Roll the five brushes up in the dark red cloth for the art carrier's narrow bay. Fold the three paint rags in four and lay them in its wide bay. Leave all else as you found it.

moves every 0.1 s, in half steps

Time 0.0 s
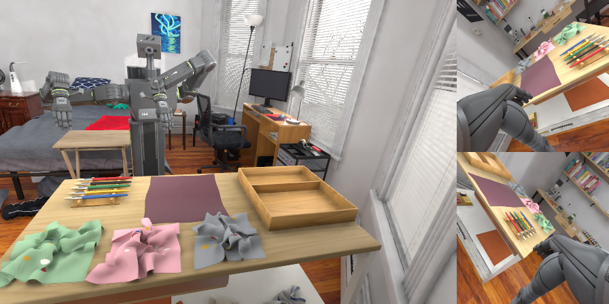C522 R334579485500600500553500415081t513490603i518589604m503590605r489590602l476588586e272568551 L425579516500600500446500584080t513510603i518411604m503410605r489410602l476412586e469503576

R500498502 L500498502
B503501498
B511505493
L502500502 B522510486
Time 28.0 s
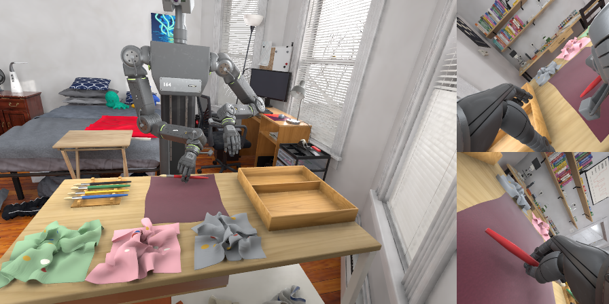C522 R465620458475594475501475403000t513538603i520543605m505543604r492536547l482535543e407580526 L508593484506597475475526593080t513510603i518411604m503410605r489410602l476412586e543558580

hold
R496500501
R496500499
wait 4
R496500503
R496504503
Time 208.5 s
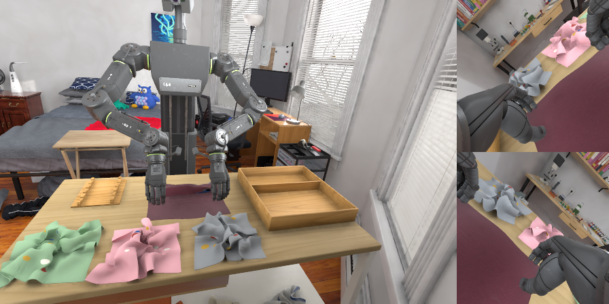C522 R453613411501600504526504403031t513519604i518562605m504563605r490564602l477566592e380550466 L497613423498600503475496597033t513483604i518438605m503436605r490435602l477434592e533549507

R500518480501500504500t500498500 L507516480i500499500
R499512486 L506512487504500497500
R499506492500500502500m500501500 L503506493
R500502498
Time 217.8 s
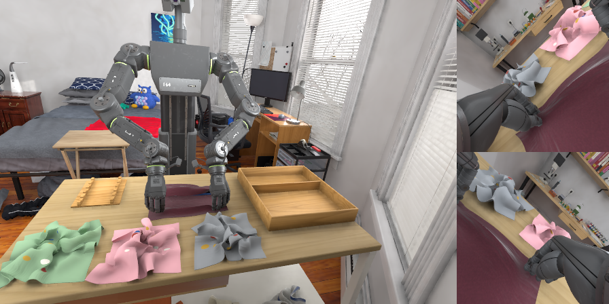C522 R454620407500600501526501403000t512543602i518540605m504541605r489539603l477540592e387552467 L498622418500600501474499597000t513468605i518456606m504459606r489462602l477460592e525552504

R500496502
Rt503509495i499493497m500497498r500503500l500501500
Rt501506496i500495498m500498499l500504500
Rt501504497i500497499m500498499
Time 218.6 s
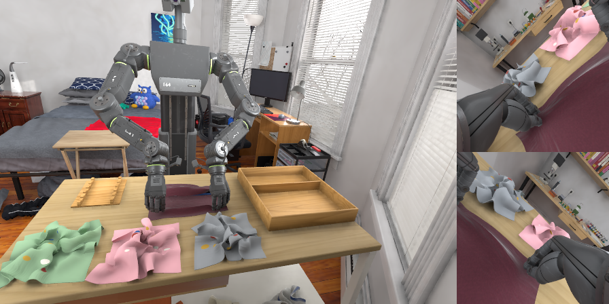C522 R454620407500600501526501403000t511537603i520544606m502545606r489545602l476547593e387552467 L498622418500600501474499597000t513468605i518456606m504459606r489462602l477460592e525552504

Rt500475501i500522501m500517500r500520500l500519500
Ri500516499m501514499r500512500
Rt501493500i498508499r500508499l501507499
Ri498503499m501504500l501504499
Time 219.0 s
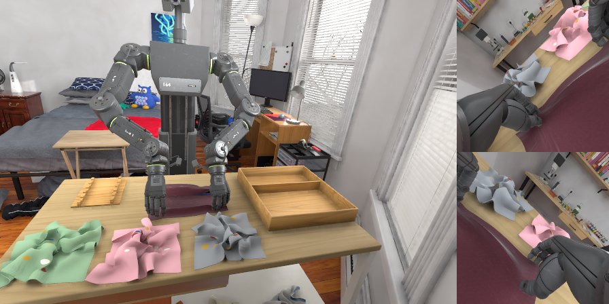C522 R454620407500600501526501403039t511513604i520566607m502565606r489564602l476565593e387552467 L498622418500600501474499597000t513468605i518456606m504459606r489462602l477460592e525552504

Ri498500499
Rr500501500
Rt501500501
hold
R500498502
R502498502
hold
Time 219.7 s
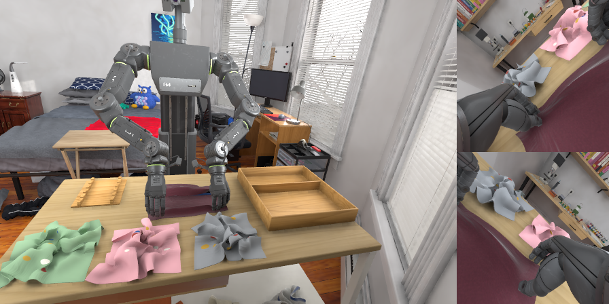C522 R454620407500600501526501403041t512513605i518566606m503566606r489566602l477568592e387552467 L498622418500600501474499597000t513468605i518456606m504459606r489462602l477460592e525552504

R504498501
hold
R504498501
hold
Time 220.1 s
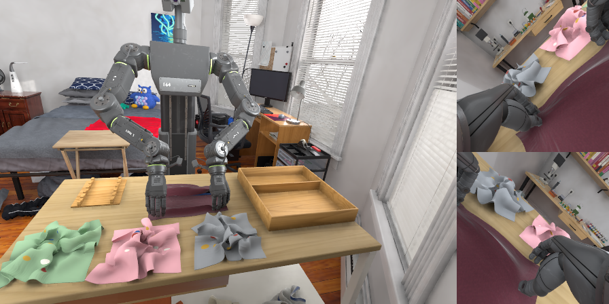C522 R454620407500600501526501403041t512513605i518566606m503566606r489566602l477568592e387552467 L498622418500600501474499597000t513468605i518456606m504459606r489462602l477460592e525552504

R502496502
R502496502
hold
hold
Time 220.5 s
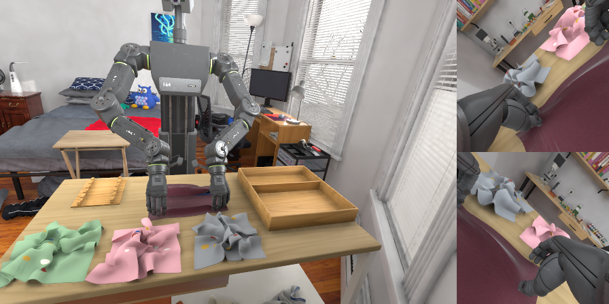C522 R455619407500600501526501403041t512513605i518566606m503566606r489566602l477568592e387552467 L498622418500600501474499597000t513468605i518456606m504459606r489462602l477460592e525552504

hold
R505500505t500501500i500499500m500499500r500498500l500498500
R512500510t501506499i500496499m501498499
R517502513t500502500i500498500
R519502515t501506499i500496499m500498499
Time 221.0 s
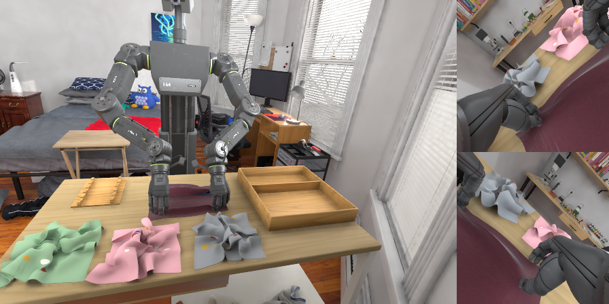C522 R457619408500600501526501403035t513516604i518563605m504564605r489564602l477566592e388552468 L499622418500600501474499597000t513468605i518456606m504459606r489462602l477460592e525552504

R517506513t500499500i500501500m500499500
R514510512
R510512510
R508510509
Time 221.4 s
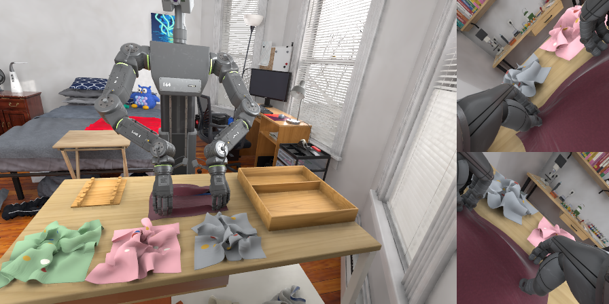C522 R459621409500600501526501403036t513515604i518564605m504564605r489564602l477566592e390553468 L499622418500600501474499597000t513468605i518456606m504459606r489462602l477460592e525552504

R503506506
hold
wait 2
R500502502
R500506502
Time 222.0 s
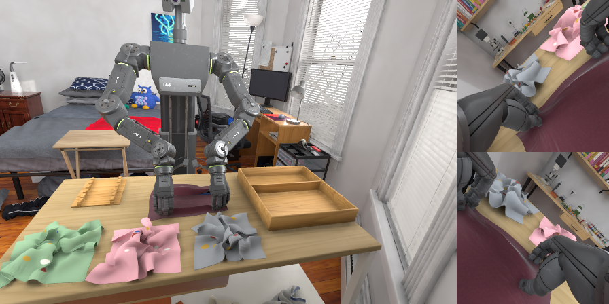C522 R459622410500600501526501403036t513515604i518564605m504564605r489564602l477566592e391554469 L498622418500600501474499597000t513468605i518456606m504459606r489462602l477460592e525552504

R500508502
R498510502
hold
R498508502
Rm500501501
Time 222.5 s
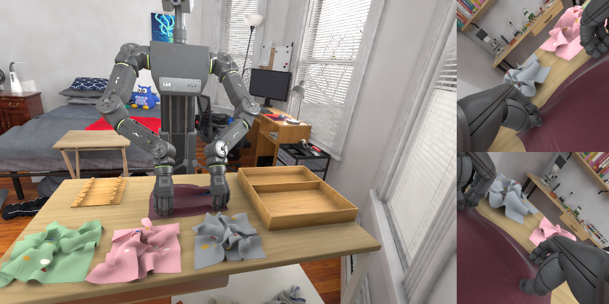C522 R459622410500600500526500403035t513515604i518563605m504563605r489564602l477566592e391554469 L499622418500600501474499597000t513468605i518456606m504459606r489462602l477460592e525552504

R498506502i500500501
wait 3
Ri500501500
hold
hold
Rt500505500i500495500m500495500r500495500l500495500
R498506502
Rr500495500
Rt500504500i500495500m500495500r500495500l500495500
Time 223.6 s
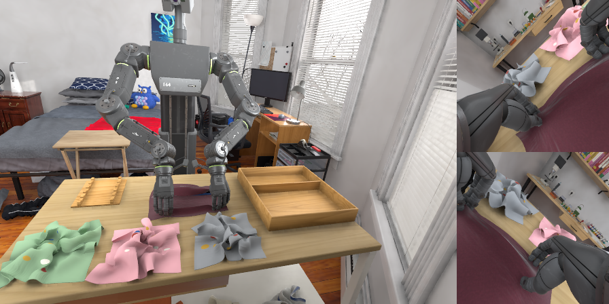C522 R460622410500600500526500403028t513519604i518561605m504559605r489559602l477561592e391554469 L499622418500600501474499597000t513468605i518456606m504459606r489462602l477460592e525552504

Ri500495500m500495500r500495500l500495500
R498504502t500504500i500495500m500495500r500495500l500495500
Rt500504500i500495500m500495500r500495500l500495500
R498506502t500504500i500495500m500495500r500495500l500495500
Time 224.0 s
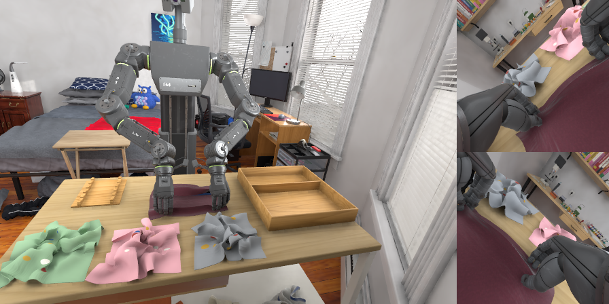C522 R459622410500600501526501403019t513523604i518556605m504554605r489553602l477555592e391554469 L499622418500600501474499597000t513468605i518456606m504459606r489462602l477460592e525552504

Rt500504500i500495500m500495500r500495500l500495500
Rt500504500i500495500m500495500r500495500l500495500
Rt500504500i500495500m500495500r500495500l500495500
Rt500504500i500495500m500495500r500495500l500495500
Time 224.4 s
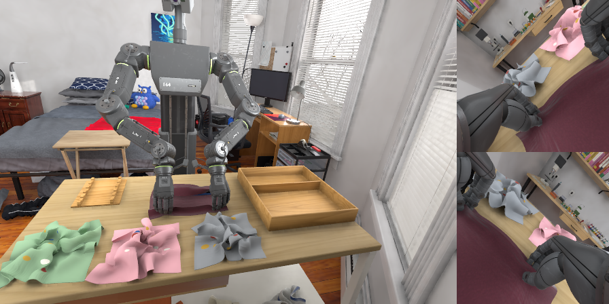C522 R459622410500600501526501403009t513528604i518550605m504548605r489547602l477549592e391554469 L499622418500600501474499597000t513468605i518456606m504459606r489462602l477460592e525552504

Rt500505500i500495500m500495500r500495500l500495500
Rt500505500i500495500m500495500r500495500l500494500
Rt500505500i500495500m500495500r500495500l500494500
Rt500506500i500494500m500495500r500495500
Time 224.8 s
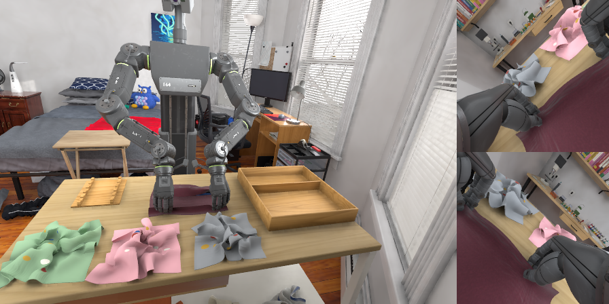C522 R459622410500600501526501403000t513531605i518545606m504542606r489541602l477542592e391554469 L499622418500600501474499597000t513468605i518456606m504459606r489462602l477460592e525552504

Rt500504500i500494499
R498506502t501510497m500497498
Rt503528488i498485494m501491496
Rt505540476i497478488m501488493
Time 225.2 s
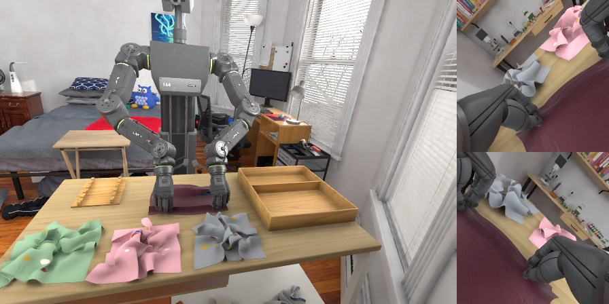C522 R460622410500600501526501403000t513531606i519543606m504541606r489538602l477540592e391554469 L499622418500600501474499597000t513468605i518456606m504459606r489462602l477460592e525552504

Rt506544471i496475486m501486492
hold
hold
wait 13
R496500503 L501496504
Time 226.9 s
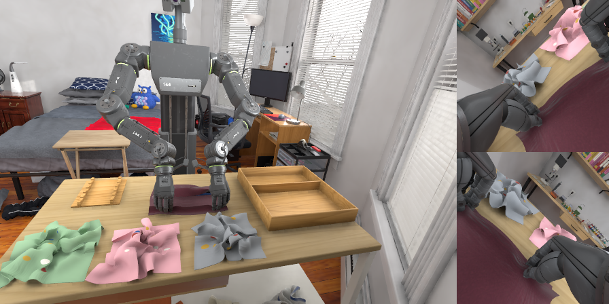C522 R460622410500600501526501403000t513532605i518543606m503541606r489538602l477540592e391554469 L499622418500600501474499597000t513468605i518456606m504459606r489462602l477460592e525552504

R496492503500502500500 L501488504
R496478503 L501476504
R497466505498500498500 L499464506498500500500
R496458509496500499500 L496458511496500499500
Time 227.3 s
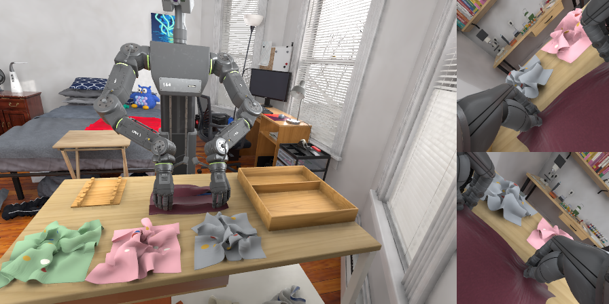C522 R459619410500600501525501403000t513533605i518543606m503541606r489538602l477540592e390553468 L498618418500600501475499597000t513468605i518456606m504459606r489462602l477460592e527551504

R495456515496500499500 L495458517
R494458521496500499500 L494458523496500499500
R493458526 L493458528
R491460530496500499500 L492458534496500499500
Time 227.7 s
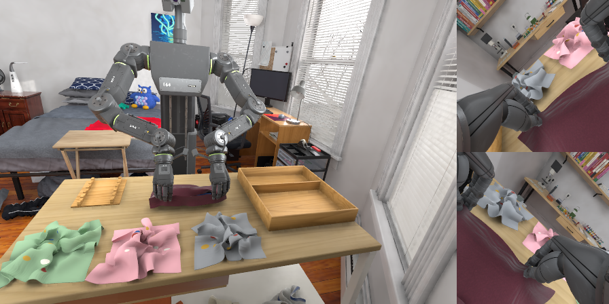C522 R458612413501600498525498403000t513533605i518543606m503541606r489538602l477540592e385553468 L498611421500600499474501597000t513468605i518456606m504459606r489462602l477460592e532550507

R490460534496500499500 L490460536496500499500
R489460537496500499500 L489462539496500499500
R489462539496500499500 L489464541496500499500
R489466539496500499500e472494501 L490466543494500499500e526492518
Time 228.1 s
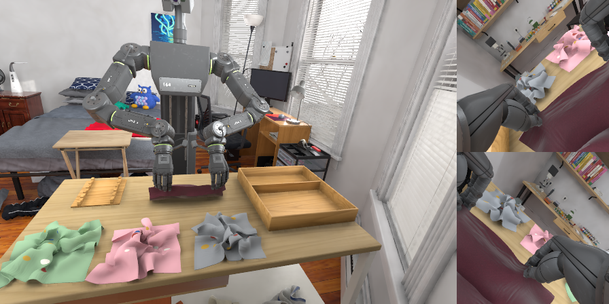C522 R457605419502600496525496403000t513533605i518543606m503541606r489538602l477540592e379552469 L496605427501600496474504597000t513468605i518456606m504459606r489462602l477460592e536550510

R489468541494500499500 L488468545494500499500
R490470543494500499500 L488470545494500499500
R488472543494500499500 L488472545496500499500
R488472545494500499500 L488472547495500497500
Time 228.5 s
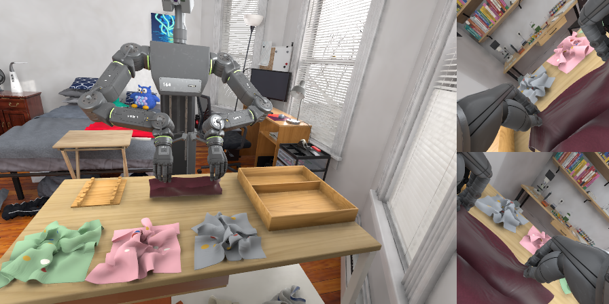C522 R455600425502600492525492404000t513533605i518543606m503541606r489538602l477540592e375552469 L494600434502600492474508596000t513468605i518456606m504459606r489462602l477460592e541549514

R488472543 L488472547495500497500
R488472545496500499500 L487472549494500499500
R488472545496500499500 L487472549494500499500
R490474545496500499500 L488474547
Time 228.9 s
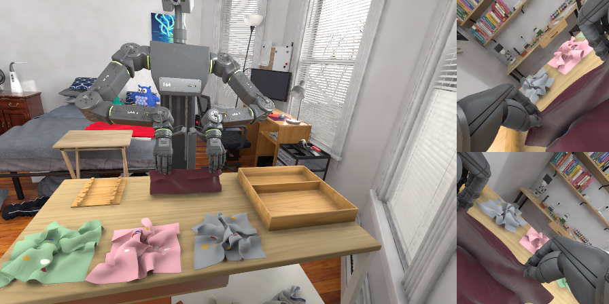C522 R453596432503599489525489404000t513533605i518543606m503541606r489538602l477540592e371552471 L492596442503599489474512596000t513468605i518456606m504459606r489462602l477460592e544549518

R489476539494500499500e484494501 L488476543496500499500
R494482532496500499500e487476484 L490482534
R494486521e491458471 L493488526498500498500
R494492513e495462472
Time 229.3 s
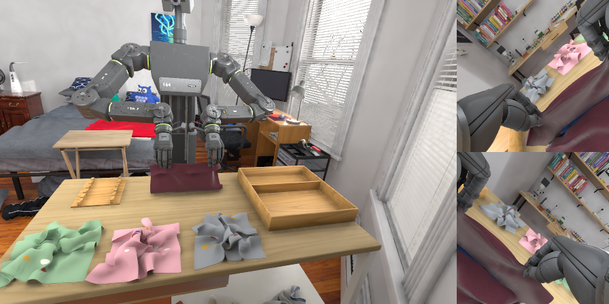C522 R452593437504599487525486404000t513533605i518543606m503541606r489538602l477540592e368550470 L491593447503599487474513596000t513468605i518456606m504459606r489462602l477460592e545550520

Re497476484
hold
hold
hold
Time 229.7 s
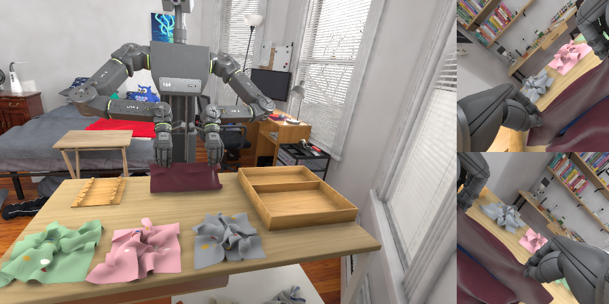C522 R452593437504599487525487404000t513533605i518543606m503541606r489538602l477540592e368547468 L491593448504599487474514596000t513468605i518456606m504459606r489462602l477460592e545549521

L500498502
hold
R500500502
R501498504e502488491 L499496504
R498496511498500500500e502470479 L498494511
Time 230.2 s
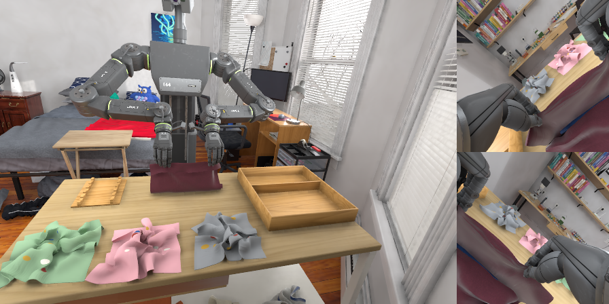C522 R452593437504599487525487404000t513533605i518543606m503541606r489538602l477540592e368547468 L491593448504599487474513596000t513468605i518456606m504459606r489462602l477460592e545549521

R499490518498498498500e505442462 L493492518498502498500e511482492
R495488525496500499500e511416449 L491490526496502499500e520458478
R494488532496500499500e522398443 L487486529494502499500e525426457
R490490534496500499500e534388445 L488488533e524400441
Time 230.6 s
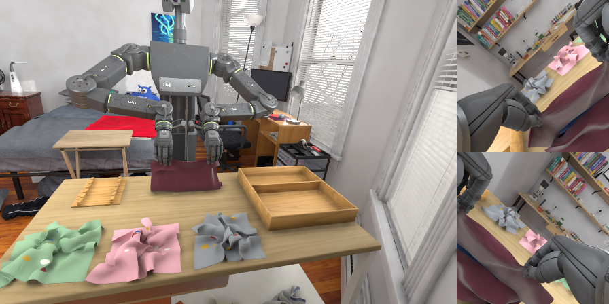C522 R452591441505599485525484405000t513533605i518543606m503541606r489538602l477540592e370535461 L489591451504599485475516596000t513468605i518456606m504459606r489462602l477460592e548544518

R486494535496500499500e548386450 L490492536496500499500e513382428
R487496537496500499500e563384456 L493498540496500499500e497368419
R485500539494500499500e585384464 L492502542496500499500e473360407
R487504539e607384472 L492504542496498499500e440350395
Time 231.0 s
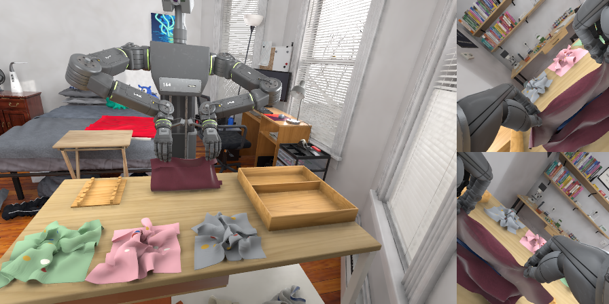C522 R450591446506598482525481405000t513533605i518543606m503541606r489538602l477540592e379517453 L487591456504598481476519595000t513468605i518456606m504459606r489462602l477460592e548525506

R488504535494500501500e613398485 L495506538495498497500e421366401
R489504528496502501500e603418495 L499504529e411388417
R491502520496502501500e575448500 L502502520497500496500e429422446
Re543472502
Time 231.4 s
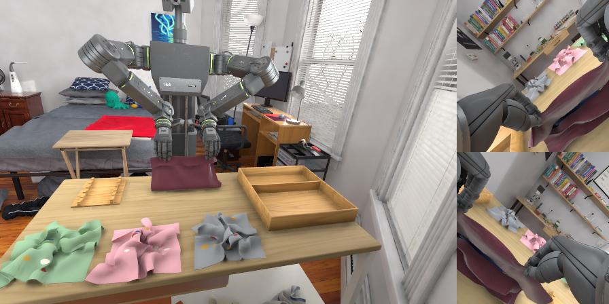C522 R448592451507598479525478406000t513533605i518543606m503541606r489538602l477540592e395503451 L487592461505598479475522594000t513468605i518456606m504459606r489462602l477460592e536506492

L499498506
hold
hold
hold
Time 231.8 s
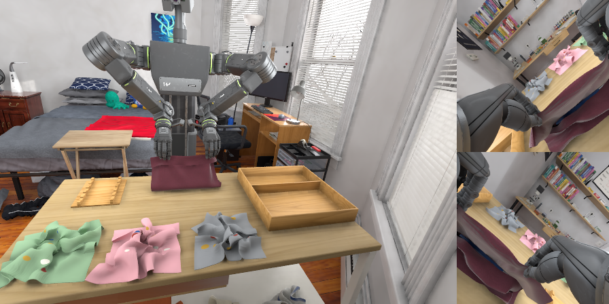C522 R448592452506597479524478406000t513533605i518543606m503541606r489538602l477540592e397501452 L487592462506597479475522594000t513468605i518456606m504459606r489462602l477460592e534503490

hold
R498490502 L498492502
R498476502e498478500 L498476502e502480502
R498458502e498460500 L498458502e502462502
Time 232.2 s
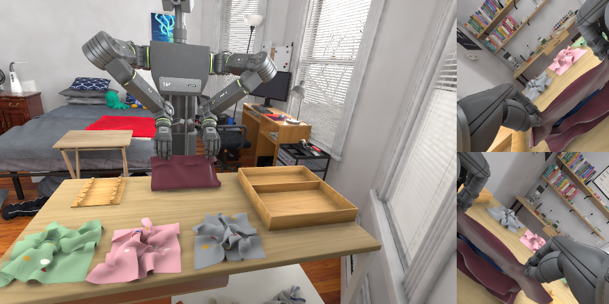C522 R448591452506598479525478406000t513533605i518543606m503541606r489538602l477540592e397500452 L487591462506598479475522594000t513468605i518456606m504459606r489462602l477460592e534502490

R498450502e500450500 L500448502e500450500
R498454502e502454500 L500454502e498452498
R500470502 L500470502
hold
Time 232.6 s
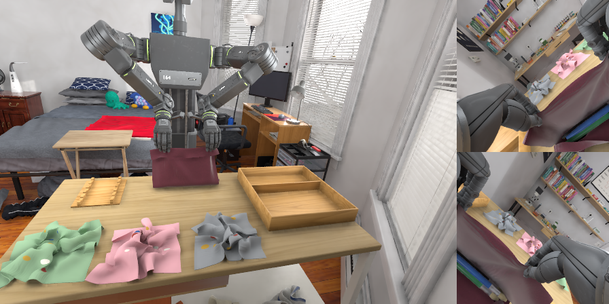C522 R448583452506598479524478406000t513533605i518543606m503541606r489538602l477540592e397493452 L487583462506598479475522594000t513468605i518456606m504459606r489462602l477460592e534495490

hold
hold
hold
hold
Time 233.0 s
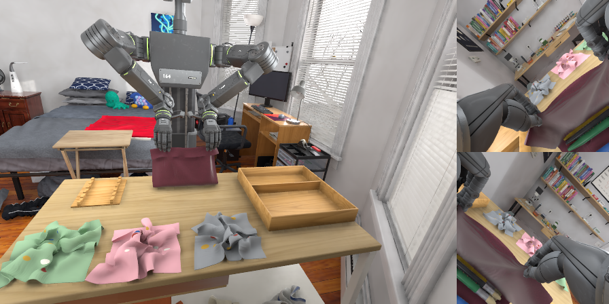C522 R448583451506598479525478406000t513533605i518543606m503541606r489538602l477540592e398492452 L487583462506598479475522594000t513468605i518456606m504459606r489462602l477460592e534494490

hold
L498498502
R498498500
hold
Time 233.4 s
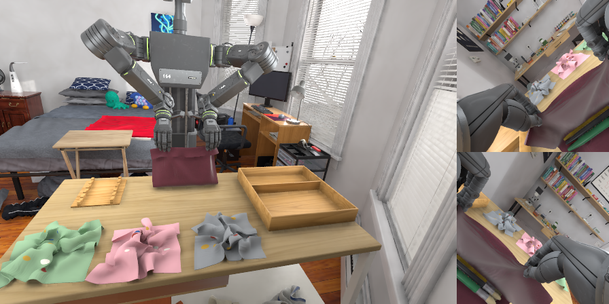C522 R448583452506598479525478406000t513533605i518543606m503541606r489538602l477540592e397492452 L487583462506598479475522594000t513468605i518456606m504459606r489462602l477460592e534494490

hold
R498498502
hold
hold
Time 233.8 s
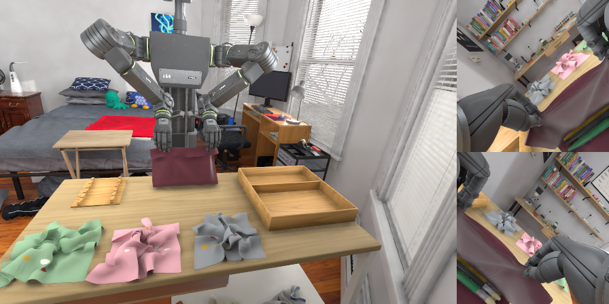C522 R448583451506598479525478406000t513533605i518543606m503541606r489538602l477540592e397492452 L487583462506598479475522594000t513468605i518456606m504459606r489462602l477460592e534494490

R501500494 L501500494
R505502483 L505502481
R510504464 L508504464500498500500
R513504451500498502500 L511506451
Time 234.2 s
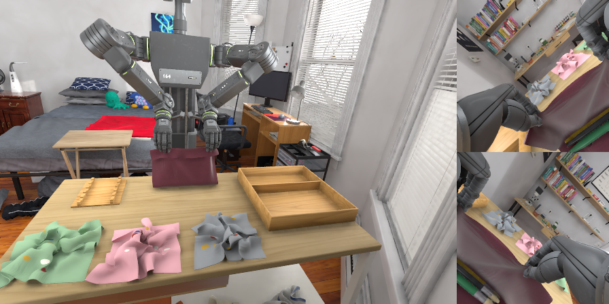C522 R449583449506598479524478406000t513533605i518543606m503541606r489538602l477540592e397492451 L488583459506598479475522594000t513468605i518456606m504459606r489462602l477460592e534494490

R516506442e475510498 L514508443502498502500e518512509
R515508440e465522496 L515510438e525524516
R515512440502500500500e461534499 L515514440502500502500e524534518
R514516443504500499500e465536500 L516516444502500502500e521538516
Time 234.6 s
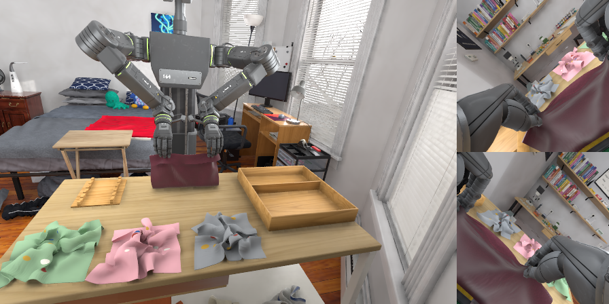C522 R452585439505598479526479406000t513533605i518543606m503541606r489538602l477540592e392495451 L490585449505598480474520594000t513468605i518456606m504459606r489462602l477460592e537497492

R512522445506500501500e472540501 L514522446504500501500e517536513
R512528447508500501500e478544502 L514526446507500503500e512540512
R512530447509500502500e484546503 L514530446509502502500e506542509
R515532448508500501500e489548504 L515532448509500502500e501546508
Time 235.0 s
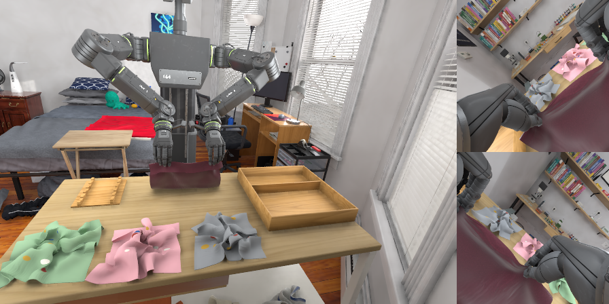C522 R454589430504599484526483405000t513533605i518543606m503541606r489538602l477540592e389501451 L492589440504599484474516595000t513468605i518456606m504459606r489462602l477460592e539503494

R513536449508500501500e493552505 L515536450509500502500e497546507
R513538451506500501500e501556508 L513538451507500503500
R511542451506500501500e506554509 L513542451507500503500
R512544453506500501500e516550509 L512544453506500501500
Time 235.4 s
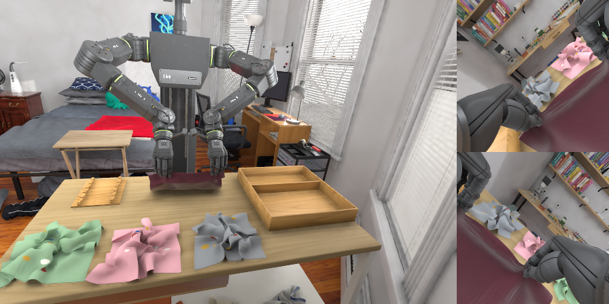C522 R456596421503599488526488404000t513533605i518543606m503541606r489538602l477540592e388509453 L495596432503599489474511596000t513468605i518456606m504459606r489462602l477460592e538510494

R510548455506500501500e526540507 L512546455506500501500
R511548459507500503500 L511546459506500501500
R510546464509500502500 L510546464507500503500
R510544468509500502500 L508546468509500502500
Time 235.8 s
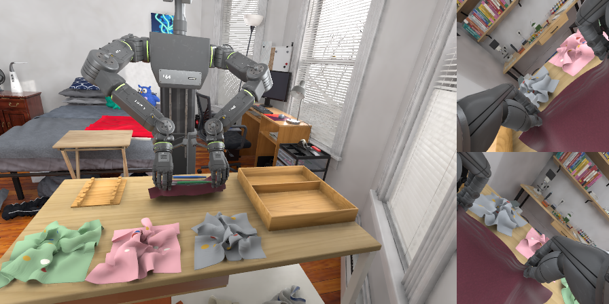C522 R458604414501600493526493404000t513533605i518543606m503541606r489538602l477540592e392515454 L497604424502600493474507596000t513468605i518456606m504459606r489462602l477460592e532514492

R509544470508500501500 L507546470509500502500
R507546474508500501500 L507544472509500502500e465544496
R506544477506500501500e530546519 L506544477
R505542481504500501500e524554522 L507542482504500501500
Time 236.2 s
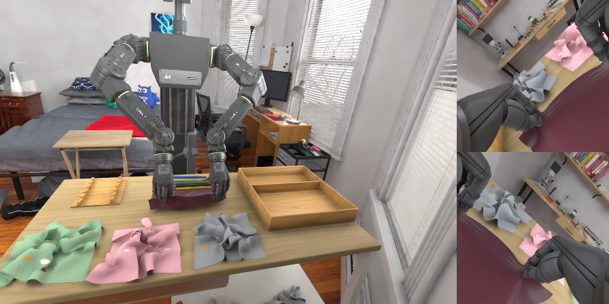C522 R460612409501600498526498403000t513533605i518543606m503541606r489538602l477540592e398521456 L498612419500600499474501596000t513468605i518456606m504458606r489462602l477460592e527521491

R503540485502500502500e521556525 L506542487
R502540489e523548524 L502538489
R501534494 L502534491
R499528496 L501526496500500500500
